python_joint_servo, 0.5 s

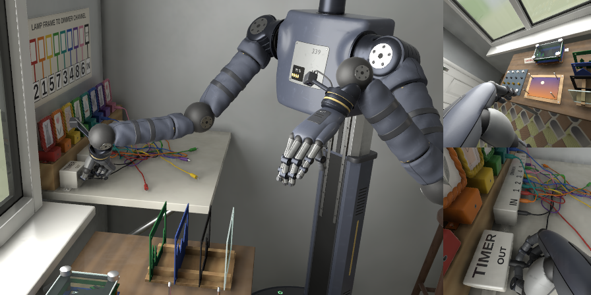R joints 39 6 1 51 -32 -97 150, 598 -417 14, 40 -31 -86, -81 -56 -17, 0, tips 15 37 105, 19 57 108, 7 45 63, -10 43 56, -22 42 51. L joints 17 45 2 139 45 -107 33, 421 293 261, 0 0 -100, -100 0 0, 96, tips 15 12 123, 21 -106 124, 4 -106 125, -13 -107 122, -28 -104 102. Torso joints 753. Base. Camera 1149 934 646, -59 -74 -34, -79 61 5
right.servo_j([0.682, 0.113, 0.009, 0.886, -0.561, -1.698, 2.622])
right.gripper.move(0.000)
right.move_thumb(0.015, 0.037, 0.105)
right.move_index(0.019, 0.057, 0.108)
right.move_middle(0.007, 0.045, 0.063)
right.move_ring(-0.010, 0.043, 0.056)
right.move_little(-0.022, 0.042, 0.051)
left.servo_j([0.300, 0.779, 0.032, 2.429, 0.781, -1.874, 0.573])
left.gripper.move(0.096)
left.move_thumb(0.015, 0.012, 0.123)
left.move_index(0.021, -0.106, 0.124)
left.move_middle(0.004, -0.106, 0.125)
left.move_ring(-0.013, -0.107, 0.122)
left.move_little(-0.028, -0.104, 0.102)
torso.move(0.753)
base.move(0.000, 0.000, 0.000)

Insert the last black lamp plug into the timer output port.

right.servo_j([0.668, 0.111, 0.010, 0.913, -0.565, -1.705, 2.620])
right.gripper.move(0.009)
right.move_thumb(0.018, 0.030, 0.107)
right.move_index(0.018, 0.064, 0.108)
right.move_middle(0.006, 0.044, 0.072)
right.move_ring(-0.010, 0.040, 0.065)
right.move_little(-0.021, 0.040, 0.057)
left.servo_j([0.297, 0.780, 0.036, 2.430, 0.782, -1.874, 0.572])
